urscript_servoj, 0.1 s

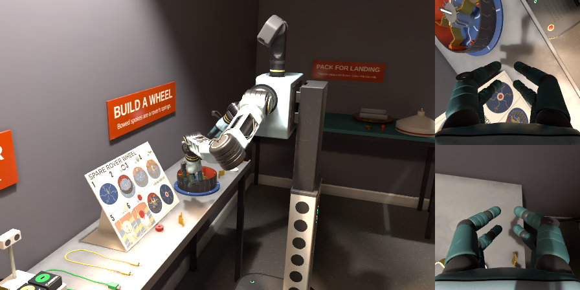R joints 19 82 -50 131 18 -61 154, 455 -338 166, 65 -17 -74, 0 -97 23, 20, tips 19 -18 131, 19 18 131, -19 18 131, -19 -18 131. L joints 1 69 -31 132 60 -61 9, 349 195 119, 18 -35 -92, -74 57 -36, 19, tips 18 18 131, 19 -18 131, -19 -18 131, -19 18 131. Torso joints 795. Base. Camera -266 1591 762, 32 -90 -30, -94 -34 2
servoj([0.3332, 1.4256, -0.8760, 2.2881, 0.3212, -1.0602, 2.6832]) # right
rq_move(210) # right
set_thumb([0.019, -0.018, 0.131]) # right
set_index([0.019, 0.018, 0.131]) # right
set_middle([-0.019, 0.018, 0.131]) # right
set_ring([-0.019, -0.018, 0.131]) # right
servoj([0.0123, 1.2024, -0.5363, 2.2976, 1.0519, -1.0673, 0.1497]) # left
rq_move(211) # left
set_thumb([0.018, 0.018, 0.131]) # left
set_index([0.019, -0.018, 0.131]) # left
set_middle([-0.019, -0.018, 0.131]) # left
set_ring([-0.019, 0.018, 0.131]) # left
set_torso([0.795])
set_base([0.000, 0.000, 0.0000])

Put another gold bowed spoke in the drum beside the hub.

servoj([0.3336, 1.4248, -0.8760, 2.2877, 0.3216, -1.0615, 2.6824]) # right
set_thumb([0.019, -0.018, 0.130]) # right
set_index([0.019, 0.019, 0.131]) # right
servoj([-0.1318, 1.3646, -0.4404, 2.2872, 1.1696, -0.8583, 0.2707]) # left
set_thumb([0.018, 0.018, 0.130]) # left
